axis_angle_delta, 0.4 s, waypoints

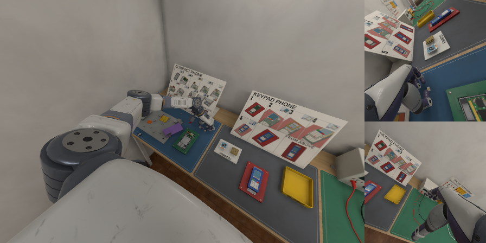R 405 -425 1266, 0 0 -100, 100 0 0, 96, tips 15 -12 123, 21 106 124, 4 106 125, -13 107 122, -28 104 102. L 594 230 867, -1 1 -100, -33 94 1, 8, tips 17 -31 107, 18 -64 108, 6 -43 74, -10 -40 66, -21 -39 60. Head 39 50. Camera 110 48 1540, 50 40 -77, 62 -78 0

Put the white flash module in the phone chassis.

right position: 0.0 0.0 0.0
left position: 0.2 0.1 -1.8; rotation: -0.05 -0.05 -1.00 7.5; gripper: 0.8; thumb: 0.0 0.0 0.0; index: 0.0 0.0 0.0; middle: 0.0 0.0 0.0; ring: 0.0 0.0 0.0; little: 0.0 0.0 0.0
